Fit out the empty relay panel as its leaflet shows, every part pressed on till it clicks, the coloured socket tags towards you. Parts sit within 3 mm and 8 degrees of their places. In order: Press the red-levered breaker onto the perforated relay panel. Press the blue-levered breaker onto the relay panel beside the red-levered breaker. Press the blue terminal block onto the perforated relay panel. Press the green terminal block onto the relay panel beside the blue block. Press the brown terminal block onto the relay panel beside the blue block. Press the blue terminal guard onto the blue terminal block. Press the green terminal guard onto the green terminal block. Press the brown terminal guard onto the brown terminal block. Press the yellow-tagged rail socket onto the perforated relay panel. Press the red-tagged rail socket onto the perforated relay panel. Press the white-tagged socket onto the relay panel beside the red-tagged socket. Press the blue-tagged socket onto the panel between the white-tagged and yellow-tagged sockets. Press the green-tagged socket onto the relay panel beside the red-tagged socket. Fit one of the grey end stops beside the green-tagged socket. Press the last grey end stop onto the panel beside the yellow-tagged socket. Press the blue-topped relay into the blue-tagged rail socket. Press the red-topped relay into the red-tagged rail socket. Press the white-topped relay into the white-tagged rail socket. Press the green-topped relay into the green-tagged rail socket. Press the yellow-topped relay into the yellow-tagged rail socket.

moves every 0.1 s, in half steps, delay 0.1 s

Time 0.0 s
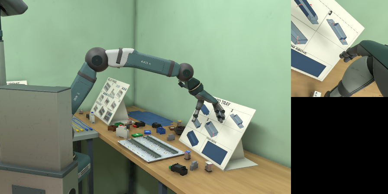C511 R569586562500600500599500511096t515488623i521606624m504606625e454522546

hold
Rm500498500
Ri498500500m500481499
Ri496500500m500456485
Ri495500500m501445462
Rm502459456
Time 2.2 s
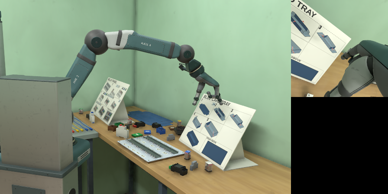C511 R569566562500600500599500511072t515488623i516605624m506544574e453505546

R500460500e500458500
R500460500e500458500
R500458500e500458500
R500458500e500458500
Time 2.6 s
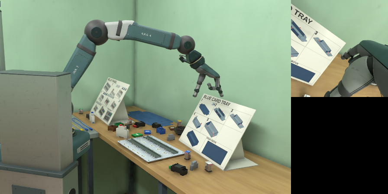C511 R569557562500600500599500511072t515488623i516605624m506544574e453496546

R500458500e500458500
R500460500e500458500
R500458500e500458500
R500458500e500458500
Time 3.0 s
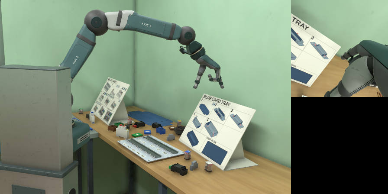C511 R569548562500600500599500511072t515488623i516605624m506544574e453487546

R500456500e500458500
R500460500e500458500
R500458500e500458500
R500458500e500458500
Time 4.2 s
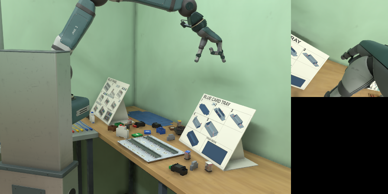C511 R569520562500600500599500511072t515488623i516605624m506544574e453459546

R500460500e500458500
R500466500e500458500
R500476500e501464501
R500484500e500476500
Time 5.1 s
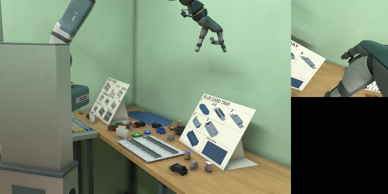C511 R569511562500600500599500511072t515488623i516605624m506544574e454447546

R469548534500494500500t500512501i499489501
R453570549500490500500i500488501
R443586556500488500500t500511500i500489500
R436594561500486500500t500507500
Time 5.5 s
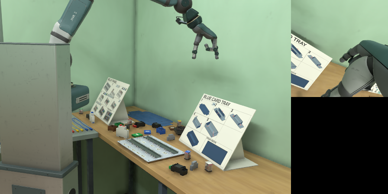C511 R563520568500600500599500515056t515498625i515594626m506544574e451446547

R432598560500486500500t500511501i500489501m500500499
R428598558500486500500t500504500i500496500m501500500
R427600556501486501500t500511500i501490500m500500499
R427600553501486501500t501525496i502476496m500500497
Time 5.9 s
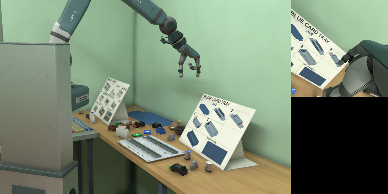C511 R549541580500600500597500526040t515508625i515584626m506544574e448445550

R427600550500486500500t500504500i500496500m500499500
R424602547500486500500t500491500i499510500m500500501
R423602546501486501500
R421602542501486501500
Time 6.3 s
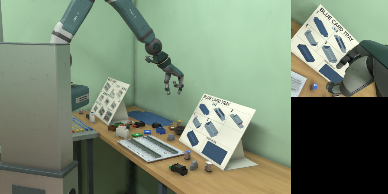C511 R533563591500600500593500536028t516517624i516577626m506543573e451447555

R422602537500486500500
R425600532500486500500
R428596529500486500500
R435584524500488500500
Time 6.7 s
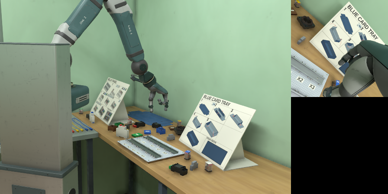C511 R517586598500600500589500546041t515508624i515585625m506544574e459454564

R444570517500490500500
R457554512501492501500
R469540510
R483520506500498500500
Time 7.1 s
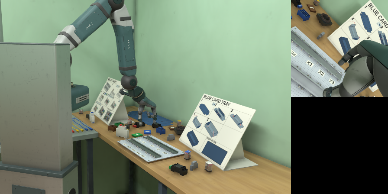C511 R505602601500600500585500553041t515508624i515585625m506544574e466463573

R493506502500498500500
R497500500
hold
R497500506t500506500i500494500
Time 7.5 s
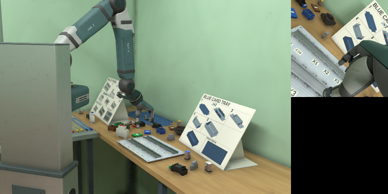C511 R502604602500600500584500554041t515508624i515585625m506544574e468465575

R480502528500494503500t500512500i500488500
R457506553502486504500t500512500i500488500
R436508579502480507500t500510500i500490500
R424510601500476508500t500503500
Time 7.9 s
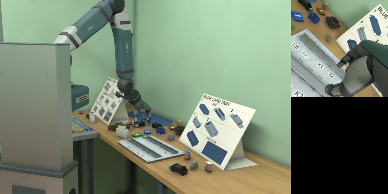C511 R498605608498600500581501558027t515518625i515575625m506544574e465465579

R429510619500476508500t500502500
R441510630500478508500t500499500i500499500
R449510635500480508500t500506499i501493499m500500499
R455508632499482507500t500503500i500499500m500500501
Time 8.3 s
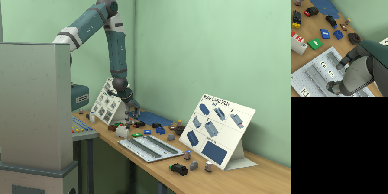C511 R484607631492600499570506571020t515522625i515570625m506544574e457468592

R459506617500484506500t501507499i501493499m500500499
R462504598502488504500t500499500i500503500m500500501
R469502575500490503500t500499500
R475502553500492503500
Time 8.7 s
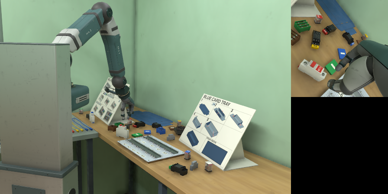C511 R475609656488599497560510579013t516527624i516565625m506544574e450474602

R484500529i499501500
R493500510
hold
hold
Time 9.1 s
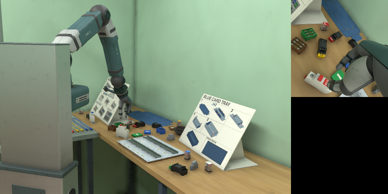C511 R472609663487599497558510581017t515525624i515569625m506544574e448476605

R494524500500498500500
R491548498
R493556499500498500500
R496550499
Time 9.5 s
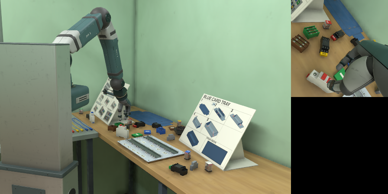C511 R471614663487599496557510582017t515525624i515569625m506544574e448479607

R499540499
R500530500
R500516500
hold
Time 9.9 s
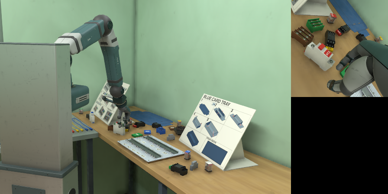C511 R471624663487599496556511582017t515525624i515569625m506544574e450487611

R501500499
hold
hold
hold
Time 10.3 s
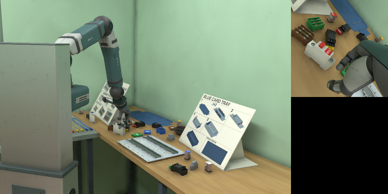C511 R471624663487599496557510582017t515525624i515569625m506544574e450487611

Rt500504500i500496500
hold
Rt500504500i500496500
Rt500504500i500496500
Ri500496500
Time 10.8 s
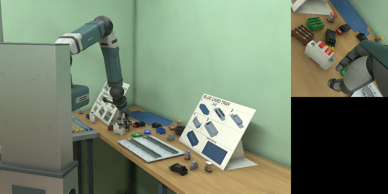C511 R471624663487599496557510582011t516528624i515566625m506544574e450487611

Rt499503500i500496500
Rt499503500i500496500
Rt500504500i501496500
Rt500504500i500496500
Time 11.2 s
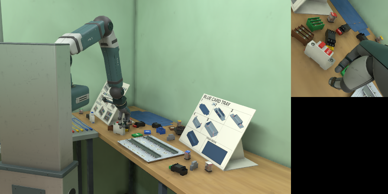C511 R471624663487599496557510582005t515532624i515561625m506544574e450487611

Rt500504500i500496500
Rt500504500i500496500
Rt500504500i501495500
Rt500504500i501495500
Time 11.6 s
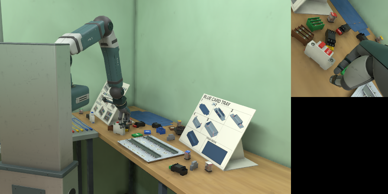C511 R471624663487599496557510582000t515537624i516556625m506544574e450487611

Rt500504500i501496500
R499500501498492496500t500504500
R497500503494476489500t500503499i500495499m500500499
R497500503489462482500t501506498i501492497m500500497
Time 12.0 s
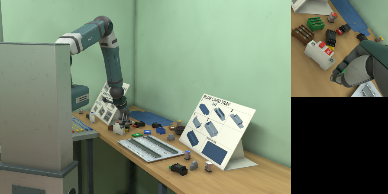C511 R471624663488599496555510583000t515540625i517553626m506544574e450487611

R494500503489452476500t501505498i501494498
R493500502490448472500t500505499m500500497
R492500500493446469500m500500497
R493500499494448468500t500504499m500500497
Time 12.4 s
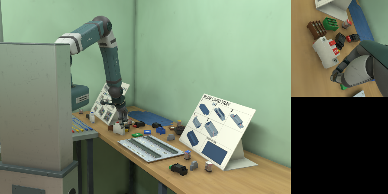C511 R471624663509599487526510596000t515540624i517552626m506544571e448487612

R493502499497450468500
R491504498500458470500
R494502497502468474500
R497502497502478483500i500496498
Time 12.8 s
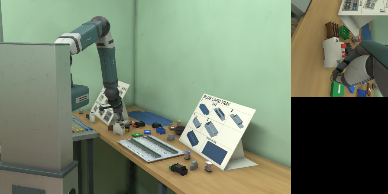C511 R470625663536593493492510599000t515540625i517552626m506544569e446488613

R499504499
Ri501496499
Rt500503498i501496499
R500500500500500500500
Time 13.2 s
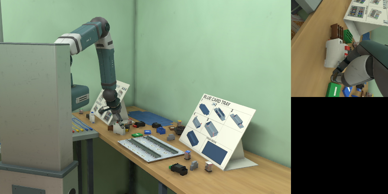C511 R470625663543590498483510598000t515541624i517552626m506544569e446488613

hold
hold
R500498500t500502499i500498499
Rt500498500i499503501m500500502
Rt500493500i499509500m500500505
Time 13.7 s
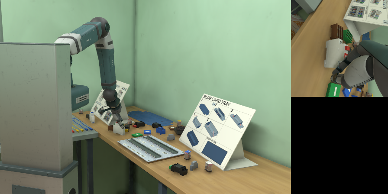C511 R470625663543590498483510598000t515540624i517551625m506544569e445488613

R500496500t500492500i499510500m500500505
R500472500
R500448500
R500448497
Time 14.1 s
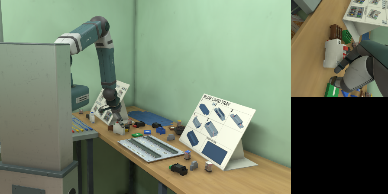C511 R470622663543590498483510598004t515533624i516560626m506544574e445486613

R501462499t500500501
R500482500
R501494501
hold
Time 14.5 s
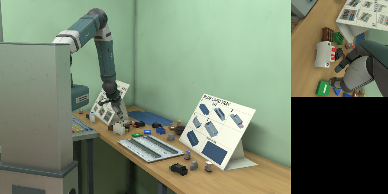C511 R470614663543590498483510598006t515531624i516562626m506544574e444479609

hold
R525498482503514506500t500495500i499506500
R552498461508530510500t500483500i499518500
R575496436512544514500t500480500i499521500
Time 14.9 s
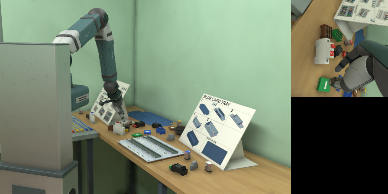C511 R473614660541591496490508599010t515529625i515565626m506544574e445479608

R590496420514554518500
R593496407515560519500
R592496400518562519500
R589496391521562516500
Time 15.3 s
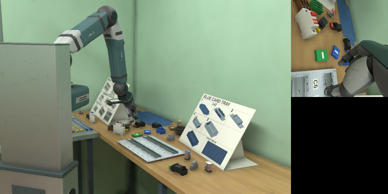C511 R491613643525596493531499595037t515512625i515583626m506544574e456477600

R581496387521562516500i501499500
R573498382522562515500
R565498378522562515500i500499500
R557498376523562513500
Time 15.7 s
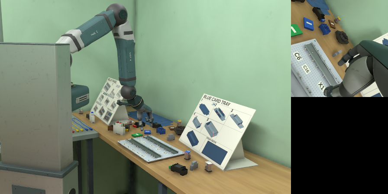C511 R506612619512599500571491570037t515511625i515583626m506544574e469476588

R550496375523562510500
R541498372524562509500
R534498371526562507500
R523500372527562506500
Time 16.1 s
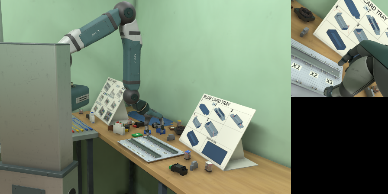C511 R515612594507599516596489528037t515511625i515583626m506544574e478475573

R514500372527562506500
R508500372527562503500
R501500374528562502500
R490500377528560499500
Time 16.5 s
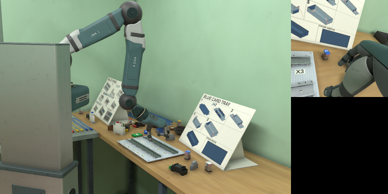C511 R518611569514594532598492479037t515511625i515583626m506544574e485477557

R484500385527558497500
R481500402524550498500
R482502422518540498500
R488502454510524498500
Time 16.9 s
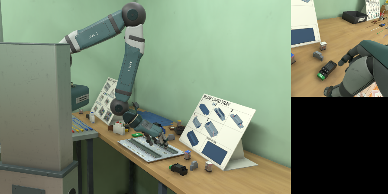C511 R516611547530586541581499442037t515511625i515583626m506544574e489480541

hold
R500500494
hold
hold
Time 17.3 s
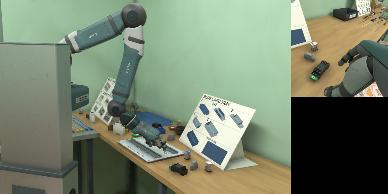C511 R515611543534585541577500437037t515511625i515583626m506544574e489481537

hold
B504500500
B516500500
B530500500
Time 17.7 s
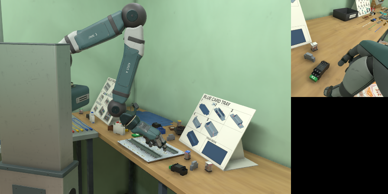C511 R515611544534585541577500437037t515511625i515583626m506544574e489481537

B537500500
B532500500
B518500500
B506500504
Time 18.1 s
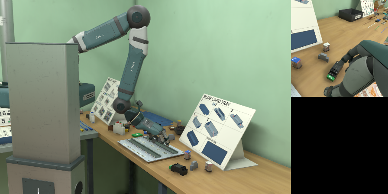C511 R519611558533585541577500437037t515511625i515583626m506544574e493481550

B503500512
B505500524
B509500536
R500500503 B512500546
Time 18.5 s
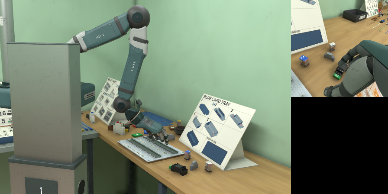C511 R518611565531585543580500441037t515511625i515583626m506544574e493481555

B514501555
B515501563
R500500503 B517501568
B518501573
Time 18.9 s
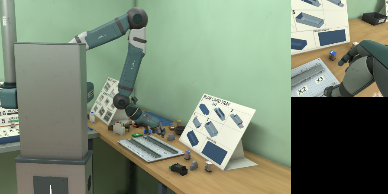C511 R514611589523585548590500456037t515511625i515583626m506544574e491481574

B519501577
B520502578
R498500501500500500500 B520502578
R498500501 B519502576
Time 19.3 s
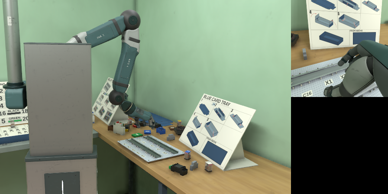C511 R501611619512585552597500478037t515511625i515583626m506544574e483481598

B518501572
B517501567
B515501560
R500500500 B513501553
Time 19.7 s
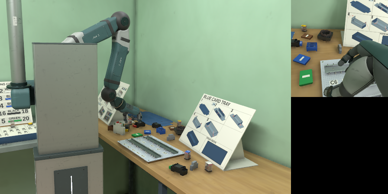C511 R484611643500585553600500499037t515511625i515583626m506544574e470481620

B511501543
B509501533
B506500522
R502500500 B502500510
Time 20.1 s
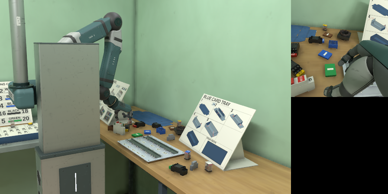C511 R472611655494585553599500511037t515511625i515583626m506544574e460481632

hold
hold
hold
hold
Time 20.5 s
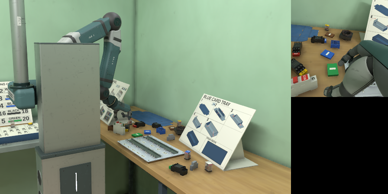C511 R472611656493585553599500512037t515511625i515583626m506544574e459481633

hold
hold
E488503
E463511
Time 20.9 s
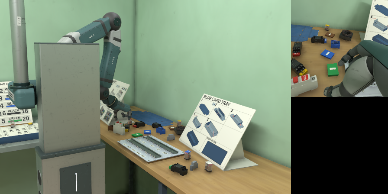C511 R471611656493585553599500512037t515511625i515583626m506544574e459481633

E429521
E398530
E380536
E378536
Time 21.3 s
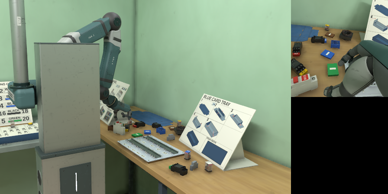C511 R471611656493585553599500512037t515511625i515583626m506544574e459481633

E395531
E425522
hold
hold
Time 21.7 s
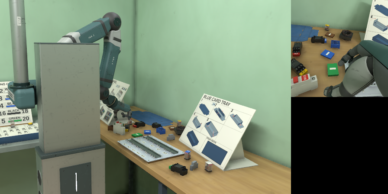C511 R471611656493585553599500512037t515511625i515583626m506544574e459481633

hold
hold
hold
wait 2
R499498516489486497500t500511500i500489500
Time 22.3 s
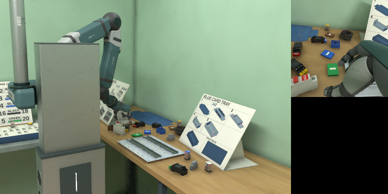C511 R471611656493585553599500512037t515511625i515583626m506544574e459481633

R496496533477472495500
R493494548467458491500t500510500i500489500
R490494560463448489500t500503500
R487492563462444488500t500503500
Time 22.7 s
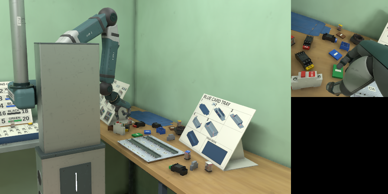C511 R470611663488593533593500536021t515521625i515571626m506544574e453476633

R484492560464444488500t501503499i501495499
R484494554470450491500i500499500
R485496547476458493500t500501500
R487498537480466495500
